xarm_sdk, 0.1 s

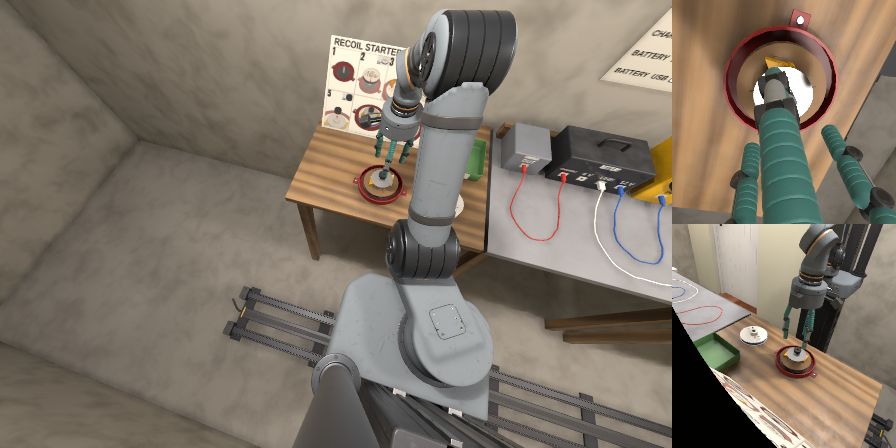R 535 180 933, 0 0 -100, -51 -86 0, 72. Base. Camera -2 187 1561, 41 12 -90, 29 -96 0
arm.set_servo_cartesian([534.9, 180.4, 933.2, 180.0, -0.2, -30.9])
arm.set_gripper_position(481)
base.move(0.0, 0.0, 0.0)

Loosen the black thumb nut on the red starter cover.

arm.set_servo_cartesian([531.7, 187.8, 915.2, 180.0, -0.2, -39.4])
arm.set_gripper_position(303)
base.move(0.0, -0.2, 0.0)
